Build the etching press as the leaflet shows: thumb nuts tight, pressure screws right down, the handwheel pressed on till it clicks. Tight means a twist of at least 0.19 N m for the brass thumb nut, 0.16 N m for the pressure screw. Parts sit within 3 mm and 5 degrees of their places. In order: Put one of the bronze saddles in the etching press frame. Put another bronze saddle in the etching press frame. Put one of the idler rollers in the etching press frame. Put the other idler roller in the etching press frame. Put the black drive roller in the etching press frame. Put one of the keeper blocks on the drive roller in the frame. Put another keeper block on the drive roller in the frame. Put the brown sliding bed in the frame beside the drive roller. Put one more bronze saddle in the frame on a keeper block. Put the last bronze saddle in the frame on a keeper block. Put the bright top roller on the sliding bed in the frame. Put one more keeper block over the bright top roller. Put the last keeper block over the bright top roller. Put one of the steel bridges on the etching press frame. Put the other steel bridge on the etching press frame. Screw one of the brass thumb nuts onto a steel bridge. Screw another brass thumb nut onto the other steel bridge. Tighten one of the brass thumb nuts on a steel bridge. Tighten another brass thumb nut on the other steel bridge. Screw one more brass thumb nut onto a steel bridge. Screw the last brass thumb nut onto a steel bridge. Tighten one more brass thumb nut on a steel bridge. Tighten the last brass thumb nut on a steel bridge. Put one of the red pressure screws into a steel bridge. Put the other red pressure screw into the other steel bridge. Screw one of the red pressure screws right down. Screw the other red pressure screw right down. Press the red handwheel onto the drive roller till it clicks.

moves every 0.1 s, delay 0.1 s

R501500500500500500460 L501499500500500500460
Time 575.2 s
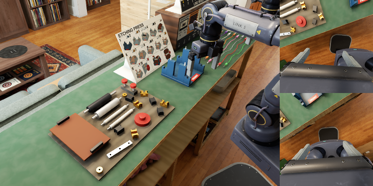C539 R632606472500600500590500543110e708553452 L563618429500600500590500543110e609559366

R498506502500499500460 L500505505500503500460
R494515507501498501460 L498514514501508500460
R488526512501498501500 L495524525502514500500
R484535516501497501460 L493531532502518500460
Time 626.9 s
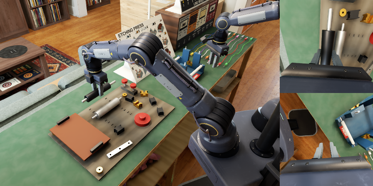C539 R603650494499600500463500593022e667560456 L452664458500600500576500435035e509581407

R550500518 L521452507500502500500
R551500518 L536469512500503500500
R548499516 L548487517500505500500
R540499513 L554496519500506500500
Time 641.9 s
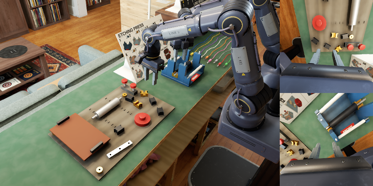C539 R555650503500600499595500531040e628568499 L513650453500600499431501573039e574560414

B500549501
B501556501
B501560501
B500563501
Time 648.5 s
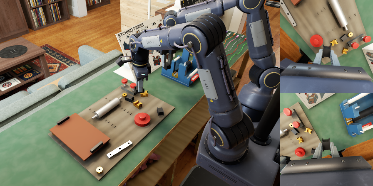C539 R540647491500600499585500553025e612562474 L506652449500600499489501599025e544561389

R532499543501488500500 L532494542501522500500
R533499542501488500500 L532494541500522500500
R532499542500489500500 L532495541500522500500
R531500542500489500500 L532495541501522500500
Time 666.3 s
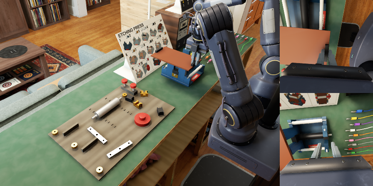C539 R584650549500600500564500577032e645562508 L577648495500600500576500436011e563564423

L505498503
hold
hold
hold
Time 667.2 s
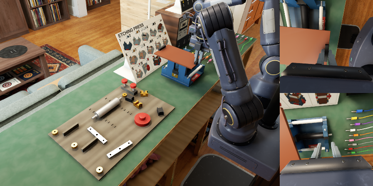C539 R584650548500600500564500577032e645562507 L579648497499600502577502436011e564564423

hold
B500495500
B500483500
B501468500
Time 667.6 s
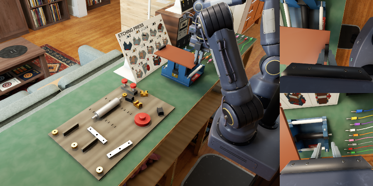C539 R585650550500600501564499577032e647562510 L580648498499600502577502436011e566564425

B502457500
L503499502 B502456500
B501464501
B500481500
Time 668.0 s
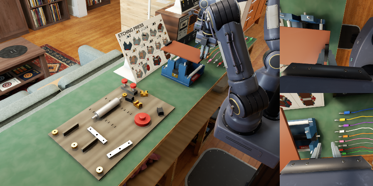C539 R597651565500600500564500577032e657562523 L592648513499600501577501436011e576564439

hold
hold
hold
hold
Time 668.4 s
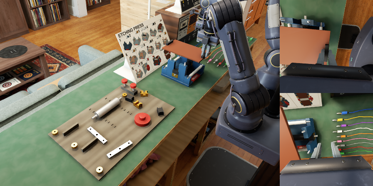C539 R597650564500600501564500577032e658562524 L592648513499600502577502436011e577564439

hold
hold
hold
L500508500
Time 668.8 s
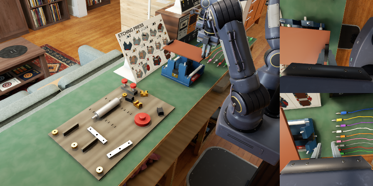C539 R598650565500600500564500577032e658562524 L592648513499600501577502436011e577564440

L500518501501499501500
L500523501
L500525500
L500526499
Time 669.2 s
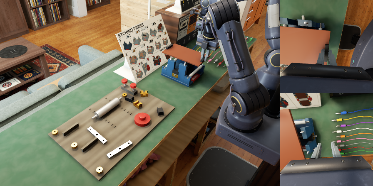C539 R598650565500600500564500577032e658562524 L592658514499600501577501436011e576566444

L500525499
L500522499
L500518499
L500510499
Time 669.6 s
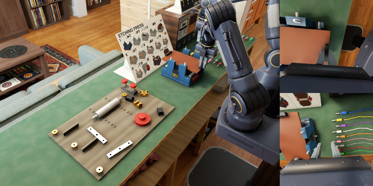C539 R598650565500600500564500577032e658562524 L592669514499600501577501436011e575569448

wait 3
L500498499
hold
hold
L500500499
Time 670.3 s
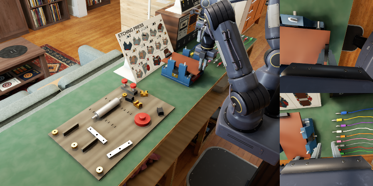C539 R598650565500600500564500577032e658562524 L592670514499600501577501436011e575570449

L500501499
L500503499
L500504500
L500505500
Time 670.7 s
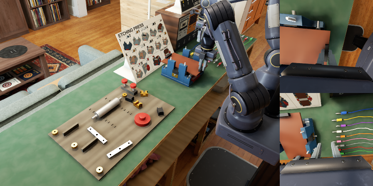C539 R598650565500600500564500577032e658562524 L592672514499600501577501436011e575570450

L500504499501501502500
L500502499
L500500499501500501500
hold
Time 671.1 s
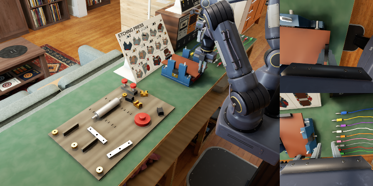C539 R598650565500600500564500577032e658562524 L593673514499600501577502436011e575571451

hold
hold
L500499499500500500514
L500499499500500500506
hold
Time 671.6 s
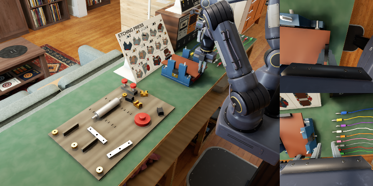C539 R598650565500600500564500577032e658562524 L592673514500600501577501436011e575571451

hold
hold
hold
L500497499
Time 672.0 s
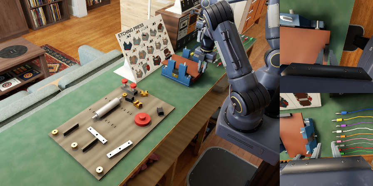C539 R598650565500600500564500577032e658562524 L592673514499600501577501436017e575571451

L500487499
L501475499
L501463499
R498499497500499500508 L498456498500498500500
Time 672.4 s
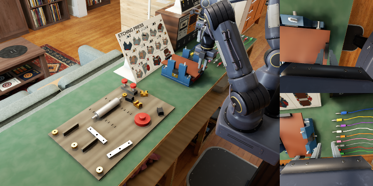C539 R598650565500600500564500577032e658562524 L592666514499600501577501436017e576568446

R489499490500495501500 L487458495500492500500
R478499482500490501500 L476468490500484500522
R468499474500485501500 L463482486501476500500
R461499469500481502500 L454493483502470501500
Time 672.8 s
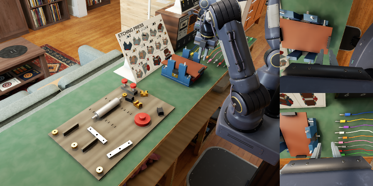C539 R591650560499600500556500583040e654563524 L585651511499600502586502449017e576564437

R459499467501480502500 L451499481501468500500
R460499467501481502500 L453500481501468500500
R459499467500481502500 L452500482502468500500
R459499467500480502500 L452499482502468500500
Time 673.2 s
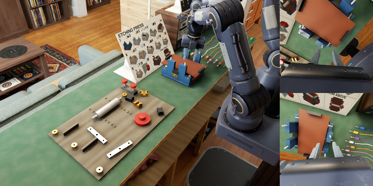C539 R574650546497600500530501596040e644566522 L564650504498600503600502495039e573562429

R460499468501481502500 L453499482502469500500
R462499470501482503500 L453499482502469501500
R469499475501485502500 L454499482502469500500
R477499481501489502500 L455499483502470500500
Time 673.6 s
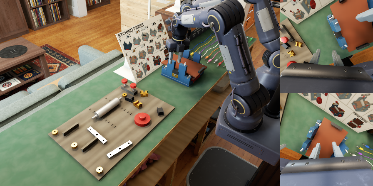C539 R557650533494600500502500600040e633570520 L544650496496600504591502541039e571563425

R489499491500494501500 L463500486501475500500
L474499490501482500500
R501499500 L487499495501491500500
hold
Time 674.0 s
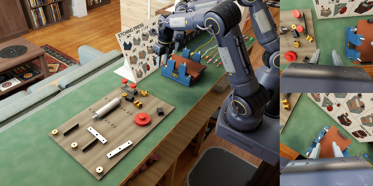C539 R552650530493600499494500600040e631571519 L529650491496600505573500568039e569564424

hold
hold
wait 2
R502499500 L502499500
R502499501 L503500501
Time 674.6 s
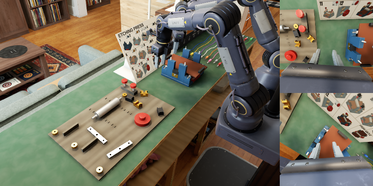C539 R552650530493600499494500600040e631571519 L529650491495600505573500569039e569564424

hold
R501500500 L501499500
hold
hold
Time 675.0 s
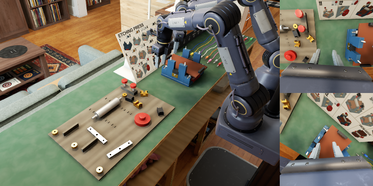C539 R552650530493600499494500600040e631571519 L529650491495600505573500568039e569564424

B500504500
B500516501
B499531501
B499544502
